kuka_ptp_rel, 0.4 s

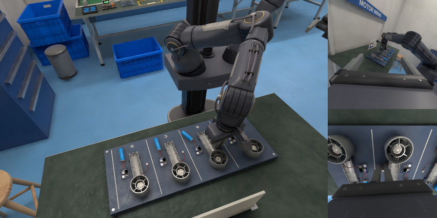R joints -39 81 -91 80 63 82 -46, 535 -224 13, -9 -1 -100, 11 -99 0, 10. L joints 40 6 0 118 64 88 57, 379 232 245, 41 -91 -7, -88 -42 21, 110. Torso joints 444. Base. Camera 832 -475 575, -67 15 -72, 28 96 -6

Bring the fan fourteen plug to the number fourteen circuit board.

R: PTP_REL {A1 -0.03, A2 0.04, A3 0.00, A4 0.05, A5 -0.01, A6 -0.04, A7 0.01}
R: GRIP(2.2)
